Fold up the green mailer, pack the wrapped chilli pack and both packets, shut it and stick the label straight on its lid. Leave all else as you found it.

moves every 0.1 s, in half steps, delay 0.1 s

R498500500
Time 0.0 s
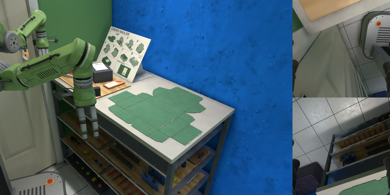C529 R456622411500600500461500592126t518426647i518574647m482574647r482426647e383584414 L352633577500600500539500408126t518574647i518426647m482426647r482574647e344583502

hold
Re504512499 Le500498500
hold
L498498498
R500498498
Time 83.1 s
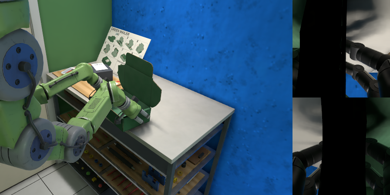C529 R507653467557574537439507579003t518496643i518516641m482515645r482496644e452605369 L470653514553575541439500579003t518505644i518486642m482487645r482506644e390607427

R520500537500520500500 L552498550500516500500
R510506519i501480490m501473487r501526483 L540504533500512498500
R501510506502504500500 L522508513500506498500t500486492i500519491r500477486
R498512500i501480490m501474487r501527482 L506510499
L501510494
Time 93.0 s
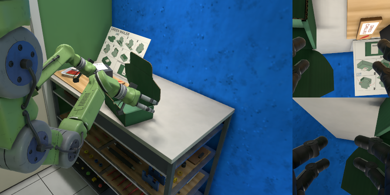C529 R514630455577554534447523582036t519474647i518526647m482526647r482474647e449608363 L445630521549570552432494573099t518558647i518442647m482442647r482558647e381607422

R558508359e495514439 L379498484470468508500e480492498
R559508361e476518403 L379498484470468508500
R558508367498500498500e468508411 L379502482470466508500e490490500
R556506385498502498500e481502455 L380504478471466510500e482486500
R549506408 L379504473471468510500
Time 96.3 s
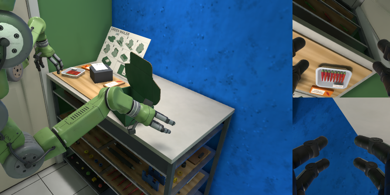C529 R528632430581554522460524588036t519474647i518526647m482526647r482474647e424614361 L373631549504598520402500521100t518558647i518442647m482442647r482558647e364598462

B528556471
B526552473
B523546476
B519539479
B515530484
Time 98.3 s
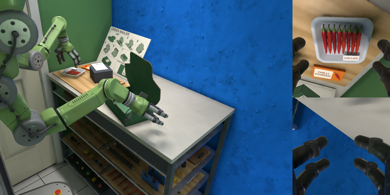C529 R524637449583554511472524593036t519474647i518526647m482526647r482474647e411619397 L386637588507598520406500533100t518558647i518442647m482442647r482558647e366604505

hold
hold
L500498498t500505499i500495499m500495499r500505499
R500500498 Lt500519496i500481496m500481496r500519496
Lt500531490i500466489m500466489r500534489
Lt500534484i500464484m500463484r500536484
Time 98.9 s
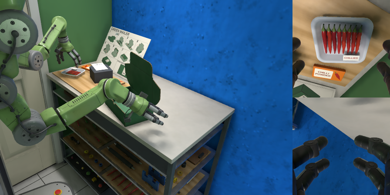C529 R524637449583554511472524593036t519474647i518526647m482526647r482474647e411619397 L386637588507598520406500533124t518571645i518430645m482431645r482569645e366604505

Lt500524485i500474485m500474485r500526485
Lt500512490
hold
Lt500501498
Lt500499500i500502501m500502501r500498501
Lt500493506i500509505m500508505r500492505
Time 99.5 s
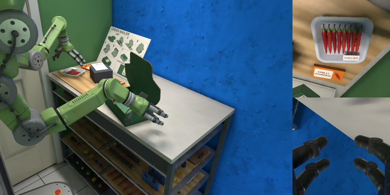C529 R524637449583554511472524593036t519474647i518526647m482526647r482474647e411619397 L386637588507598520406500533126t518601627i518399630m482399629r482600630e366604505

Lt500488510i500513508m500513508r500487508
Lt500488509i500513508m500513508r500487508
Lt500488509i500511507m500511507r500489507
Lt500497502i500506504m500504502r500493504
Lt500502499i500499500m500499500r500501500
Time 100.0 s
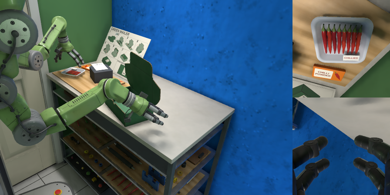C529 R524637449583554511472524593036t519474647i518526647m482526647r482474647e411619397 L386637588507598520406500533126t518585640i518416640m482415639r482584640e366604505

Lt500498501i500502501m500503502r500499501
Lt500494503i500508504m500508504r500492504
Lt500500501i500500501m500501500r500499500
Lt500501500i500498499m500499500r500501500
Lt500492504i500512504m500512505r500487505
Lt500498501i500501500m500498499r500502499
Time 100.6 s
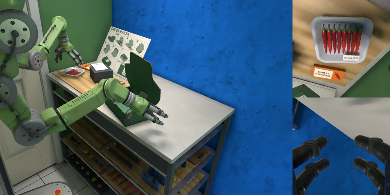C529 R524637449583554511472524593036t519474647i518526647m482526647r482474647e411619397 L386637588507598520406500533126t518585640i518417642m482417641r482581642e366604505

Lt500497501i500502501m500501501r500498501
Lt500503499i500494498m500495498r500507497
hold
L500500500i500497499
L504522517m500499500
L510552537
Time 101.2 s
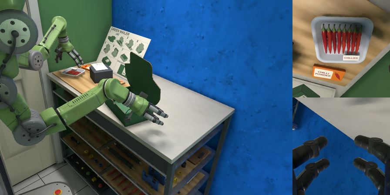C529 R524637449583554511472524593036t519474647i518526647m482526647r482474647e411619397 L386637588507598520406500533126t518582642i518419642m482419642r482581642e366604505

L509568535
L504568517
L501556504
L498538498
L499520496
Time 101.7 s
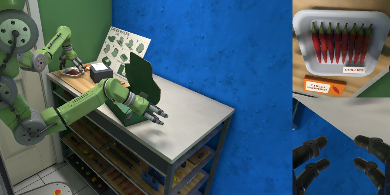C529 R524637449583554511472524593036t519474647i518526647m482526647r482474647e411619397 L388653594507598519406500533126t518582642i518418642m482418642r482582642e367608509

hold
hold
hold
Lt500494503i500505503m500505503r500497502
L498498498t500489505i500510505m500511505r500491505
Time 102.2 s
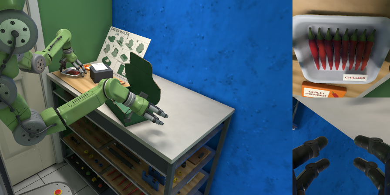C529 R524637449583554511472524593036t519474647i518526647m482526647r482474647e411619397 L388656594507598520406500533126t518582642i518418642m482418642r482582642e367609508

Lt500488504i500512504m500513504r500489504
Lt500492502i500512502m500512502r500489503
Lt500496500i500511500m500511500r500490501
Lt500498500i500505500m500505500r500489500
Lt500496500i500499500m500499500r500500501
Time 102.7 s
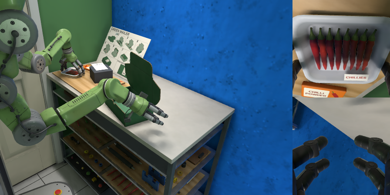C529 R524637449583554511472524593036t519474647i518526647m482526647r482474647e411619397 L388655594507598520406500533119t518569647i518434647m482434646r482569646e367609508

Lt500501502i500509502m500510502r500491502
Lt500498503i500519503m500520503r500484503
Lt500492504i500525503m500526503r500477503
Lt500488503i500519502m500522502
Li500517502m500520503
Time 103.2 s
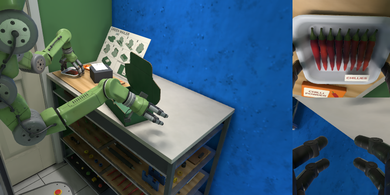C529 R524637449583554511472524593036t519474647i518526647m482526647r482474647e411619397 L388655594507598520406500533117t518571648i518438647m482436646r482568646e367609508

Lt500489503
Lt500490503
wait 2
L498486498
L498472498
L500456498
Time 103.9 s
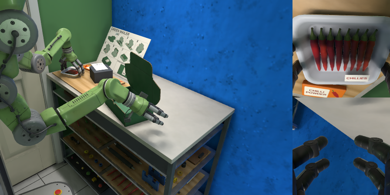C529 R524637449583554511472524593036t519474647i518526647m482526647r482474647e411619397 L388654594507598520406500533116t518571647i518438647m482436646r482568646e367609508

L501444496
L508428492500502500500
L521418480
L543422452502506502500
L566434424502512502500
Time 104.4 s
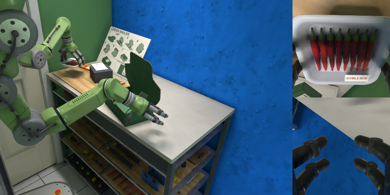C529 R524637449583554511472524593036t519474647i518526647m482526647r482474647e411619397 L391636591507598521406500534116t518571647i518438647m482436646r482568646e368603509

L581456409502518502500
L588476405502520502500
L593494404502522502500e504504456
L594504406500524502500e504508464
L594510408498526502500m500520502r500476504e506506473
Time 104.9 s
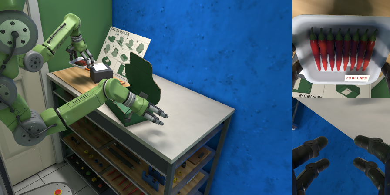C529 R524638449583554511472524593036t519474647i518526647m482526647r482474647e412619397 L414628567508597523413495550116t518571647i518438647m482436646r482568646e370601497

L593510410498528500500e509502479
L592508408496530499500e510500484
L588506405496530499500e515496489
L585500400494526499500e518496492
L584498398493524496500
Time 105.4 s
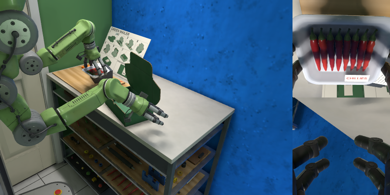C529 R524637449583554511472524593036t519474647i518526647m482526647r482474647e412619397 L439630543512597519429495570116t518571647i518438647m482436646r482568646e373601491

L584498396495522497500
L586498396495518497500
L592500399497516497500
L597502403497514497500
L601504405497510497500
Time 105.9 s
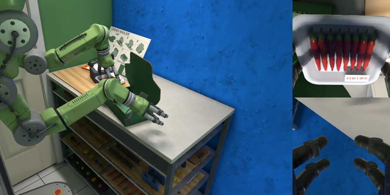C529 R524637449583554511472524593036t519474647i518526647m482526647r482474647e412619397 L462630516516598514441498581116t518571647i518438647m482436646r482568646e382599489

L601506412498508498500
L592504424498508498500
L575504437498506498500
L543502462
hold
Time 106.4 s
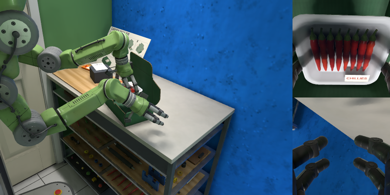C529 R525638449583554511472524593036t519474647i518526647m482526647r482474647e411619397 L486632497516598512447499585116t518571647i518438647m482436646r482568646e401594485

Lr500475504
hold
hold
L500500500
Re502498500 L500514498e502514500
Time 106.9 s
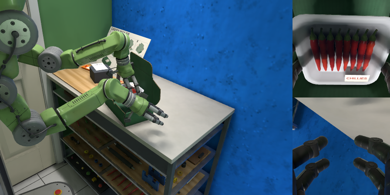C529 R524637449583554511472524593036t519474647i518526647m482526647r482474647e411619397 L486632496518598511447500585116t518571647i518438647m482436646r482568646e402594485

L498542498
L498562500
L498570500
L498568500500502498500
L498564500
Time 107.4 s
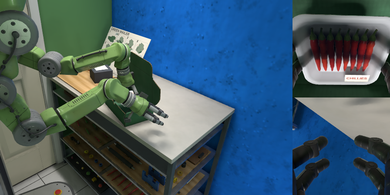C529 R524638449583554511472524593036t519474647i518526647m482526647r482474647e411619397 L487646496517598511447500585116t518571647i518438647m482436646r482568646e401599485

L498554502
L496538501
L496522499
Lt500491503m500521503r500474504
hold
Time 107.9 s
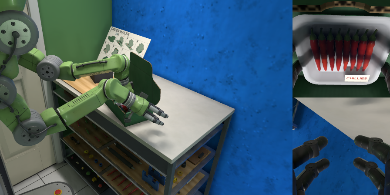C529 R525638449583554511472524593036t519474647i518526647m482526647r482474647e411619397 L487657496518598511447500585116t518571647i518438647m482436646r482568646e399604485

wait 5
L498498502
hold
hold
hold
Lt500496501i500509501m500511502r500487503
L498496500t500499500i500500501m500500501r500500501
Lt500501500i500499500m500499500r500501500
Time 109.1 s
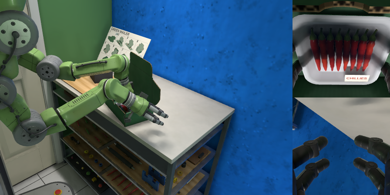C529 R525638449583554511472524593036t519474647i518526647m482526647r482474647e411619397 L487657496518598511447500585118t518571647i518438647m482436646r482568646e399604485

L498498500t500501500i500499500m500499500r500501500
Lt500502500i500499500m500499500r500501500
L498496500t500502500i500498500m500498500r500502500
L498484500t500508496i500487498m500488498r500508498
L498470500t500512492i500482495m500484495r500512495
L498450500t500509494m500487495
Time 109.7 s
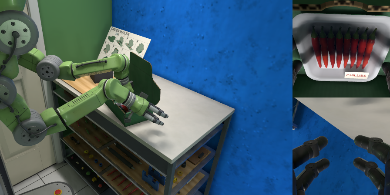C529 R525638449583554511472524593036t519474647i518526647m482526647r482474647e411619397 L487655496518598511447500585126t518576646i518431646m482430646r482573645e399603485

L498434500t500503498r500506497
L498426500
L493426503500496502500i500499499
L477442513496484501500t500499500
L453462527492470498500
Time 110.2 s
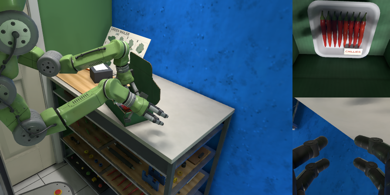C529 R525638449583554511472524593036t519474647i518526647m482526647r482474647e411619397 L486638496518598511447500585126t518584641i518417642m482417641r482583641e401597485

L430480540489460494500
L412490554488456489500
Re502498500 L409500568488454487500e416526510
L415504580488454487500
L428504587488452491500
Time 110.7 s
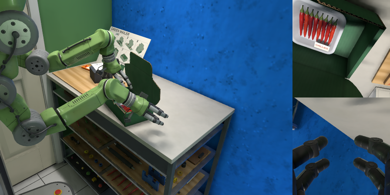C529 R524637449583554511472524593036t519474647i518526647m482526647r482474647e411619397 L468633508522597509421513561126t518583641i518416641m482417641r482583641e384599487

L441504591486448497500
L453504592484446500500
L461502592485444503500
L472500590487442505500
L481502588486438509500
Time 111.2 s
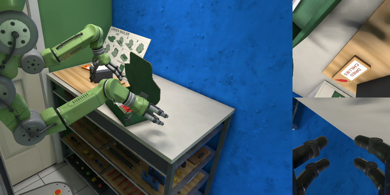C529 R525638449583554511472524593036t519474647i518526647m482526647r482474647e411619397 L454634532522597506403521515126t518583641i518416641m482417641r482583641e377599492

L494504585487436512500
L507508579487436513500
L521512572488436516500
L533516563492436517500
Re500498500 L538516543495442513500e562474546
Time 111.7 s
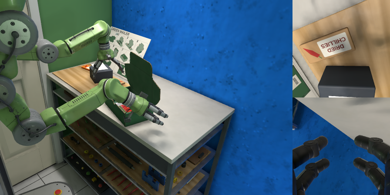C529 R524637449583554511472524593036t519474647i518526647m482526647r482474647e411619397 L453636554508600502410508456126t518584641i518416641m482417641r482583641e390590505

L536514524498452510500
L523508509499472504500
L508502502502490500500
hold
hold
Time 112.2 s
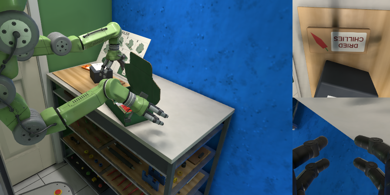C529 R525638449583554511472524593036t519474647i518526647m482526647r482474647e411618397 L460639561499600500431499428126t518583641i518416641m482417641r482583641e400584514

hold
hold
L500500498
L501500496
hold
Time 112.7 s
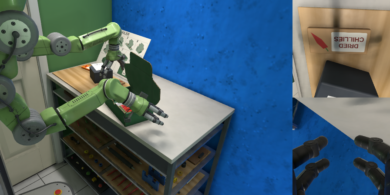C529 R525638449583554511472524593036t519474647i518526647m482526647r482474647e411618397 L460640561500600500431500428126t518583641i518416641m482417641r482583641e400585513

hold
hold
L496532507
L495564513
L496570509
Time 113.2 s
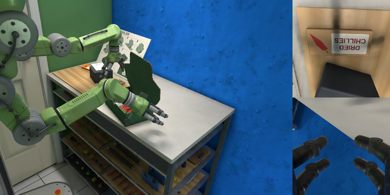C529 R524637449583554511472524593036t519474647i518526647m482526647r482474647e411618397 L460644562499600500430500428126t518584641i518416641m482417641r482583641e400586513

L497556503
L498542500
L498530498
L498514498
hold
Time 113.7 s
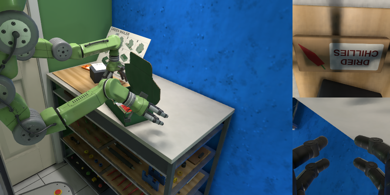C529 R524637449583554511472524593036t519474647i518526647m482526647r482474647e411618397 L460657563499600500430500428126t518584641i518416641m482417641r482583641e400591514

hold
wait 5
Lt500495504i500507504m500505503r500494504
Lt500489506i500512506m500510506r500489506
Lt500488505i500513505m500511505r500487505
Lt500490502i500511502m500511503r500487502
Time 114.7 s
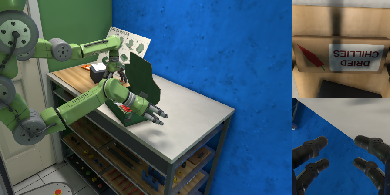C529 R524637449583554511472524593036t519474647i518526647m482526647r482474647e411618397 L460657563500600500430500428126t518576645i518424645m482423645r482577645e400592514

L496498499i500507501m500510501r500493501
Lt500504499i500503501m500503501r500498501
Lt500503500i500510504m500509504r500491504
Lt500497502i500517505m500515505r500482505
Lt500492502i500521505m500520505r500478505
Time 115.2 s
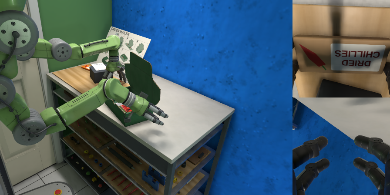C529 R524637449583554511472524593036t519474647i518526647m482526647r482474647e411618397 L460657563500600500430500428126t518575646i518430647m482430647r482572646e400592514

L498500498
Lr500478505
Lt500494502m500518504
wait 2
L498488498
L498472498
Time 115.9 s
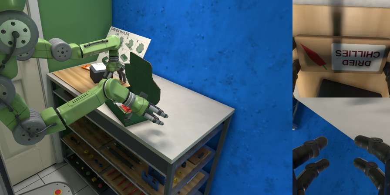C529 R524637449583554511472524593036t519474647i518526647m482526647r482474647e411618397 L460657563500600501431500428124t518573646i518432648m482432648r482571646e400592514

L500456500
L497448495500502500500i500517503
L484454478500512500500
L473466457498526500500
L466472439498540500500
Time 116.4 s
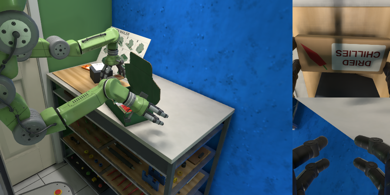C529 R525638449583554511472524593036t519474647i518526647m482526647r482474647e411618397 L458646560500600501426501433124t518573646i518433648m482432648r482572646e398589512

L464472429498548498500
Re502498500 L472474420499552496500e457518452
Re502506502 L484476417499552494500e481510475
L505478413500550492500
L524480411500548490500
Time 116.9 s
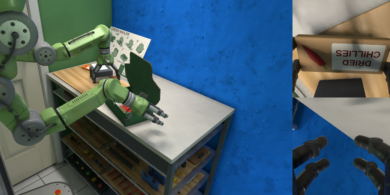C529 R524638449583554511472524593036t519474647i518526647m482526647r482474647e411619397 L452639540505600500404505471124t518573646i518433648m482432648r482572646e387592500

L538478412502546492500
L548478414503544495500
L553480415503544497500
L556480420502546498500m500516503
L556482424503548503500
